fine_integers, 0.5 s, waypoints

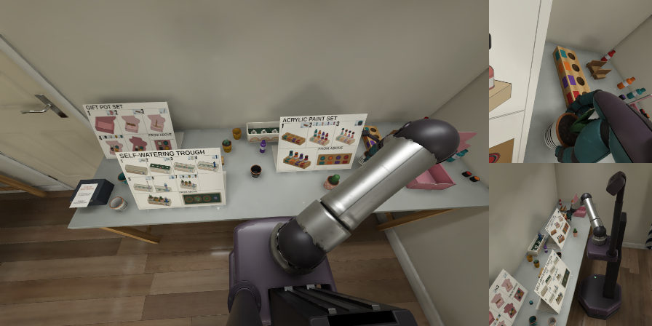R 470 -542 886, 0 0 -100, 64 -77 0, 46, tips 15 15 124, 24 76 125, 6 76 125, -10 41 57, -22 41 52. Base. Camera 12 146 1589, 54 -3 -84, -6 -100 0
47028,-54192,88649,-29536,-10695,28,4616,1506,1526,12425,2411,7643,12499,579,7641,12487,-964,4131,5675,-2151,4101,5185,0,0,0

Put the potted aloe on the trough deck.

47176,-53574,94459,-29591,-10614,-31,3172,1621,3709,12021,2279,6485,12308,577,6576,12197,-1007,4368,5539,-2138,4159,5057,-2,-32,-1
